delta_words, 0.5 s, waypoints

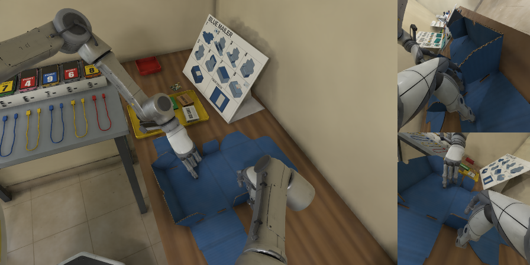R 140 749 425, -14 99 2, -32 -6 95, 26, tips 15 21 122, 17 80 124, 7 47 80, -10 44 71. L -37 780 575, 29 95 13, -48 3 88, 82, tips 9 10 133, 27 -117 133, 8 -60 134, -12 -60 131. Base. Camera 795, 0 74 68, 100 1 0

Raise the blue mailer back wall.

R right 4 down 2 tipnear 3 close 1t500501500i500499500m500500500r500500500 L left 2 down 15 away 1 tipaway 1 tipleft 2 close 19t500500500i498514504m496501503r500501499 B500500500
